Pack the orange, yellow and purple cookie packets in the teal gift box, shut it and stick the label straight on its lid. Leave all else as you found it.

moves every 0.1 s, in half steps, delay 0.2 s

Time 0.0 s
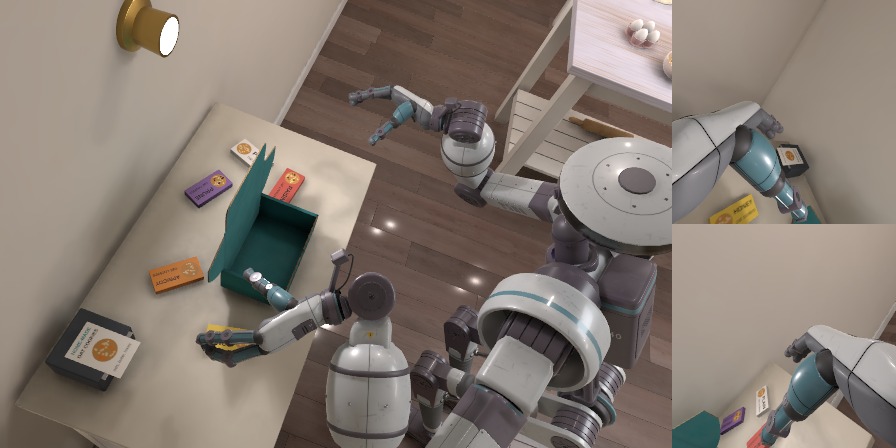C557 R565730470415543471470503595119t521486652i530630654m506630655e677802485 L496715331420543541544496590119t521513652i530370654m506370654e569745236

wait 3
R500502500e508498497 L500502500e504498499
Re513496494 Le506496497
Re517494492 Le508492497
Re519492491 Le508492497
Re521490491 Le510490497
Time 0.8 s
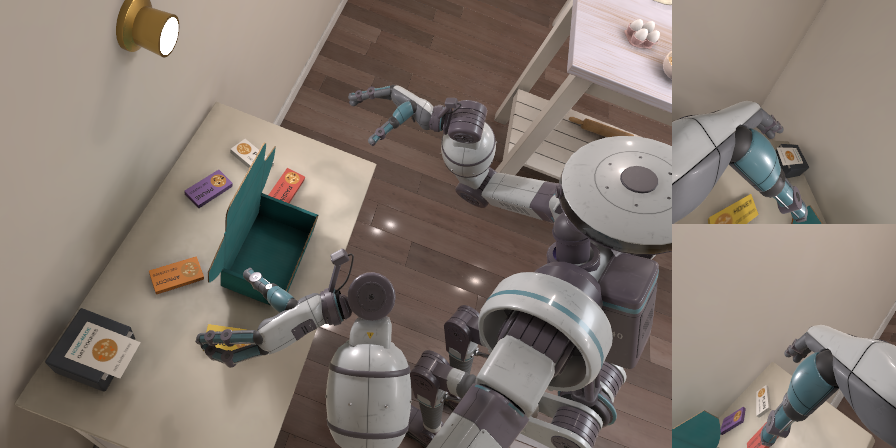C557 R565730470415543471470503595119t521486652i530630654m506630655e678801485 L496715331420543541544496590119t521513652i530370654m506370654e569745236

Re525488488 Le512490496
Re526488486 Le514488496
Re530484486 Le514486496
Re532484485 Le515484494
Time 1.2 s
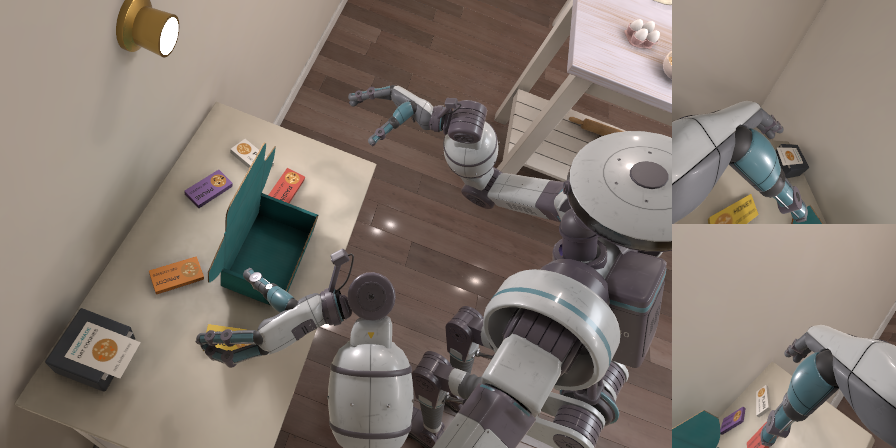C557 R565730470415543471470503595119t521486652i530630654m506630655e682799483 L496715331420543541544496590119t521513652i530370654m506370654e571743235

Re532482483 L500502500e515482494
Re534480483 Le517482493
R498502500e536478483 Le518480495
Re538476482 Le518478495
